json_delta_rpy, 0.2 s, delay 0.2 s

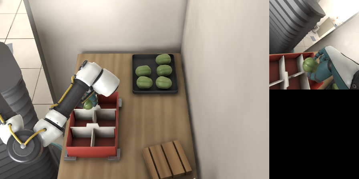R 331 -287 162, 7 12 -99, -28 95 9, 30, tips 15 16 124, 15 76 126, 6 45 63, -10 43 56, -22 42 51. Base. Camera 62 -1088 1140, 34 57 -74, 86 -52 0

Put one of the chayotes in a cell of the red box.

{"arm": {"position": {"x": 10.9, "y": -13.9, "z": -17.4}, "rotation": {"roll": -0.2, "pitch": -0.1, "yaw": -0.5}, "grip": 0.15}}
